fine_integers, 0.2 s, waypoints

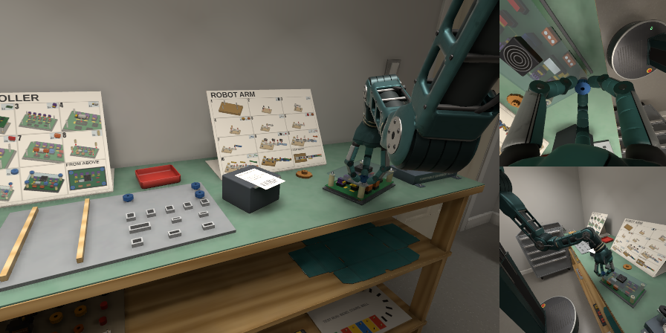R 458 -305 78, 0 0 -100, -63 78 0, 20, tips 0 -18 152, 16 9 152, -16 9 152. Base. Camera -7 290 365, 83 -43 -36, -45 -89 3
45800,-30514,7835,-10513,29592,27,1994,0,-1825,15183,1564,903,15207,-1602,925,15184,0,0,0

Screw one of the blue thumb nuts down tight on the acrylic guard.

45790,-30523,7393,-10516,29579,-20,479,0,-821,14740,359,0,14508,-404,26,14487,-2,0,6
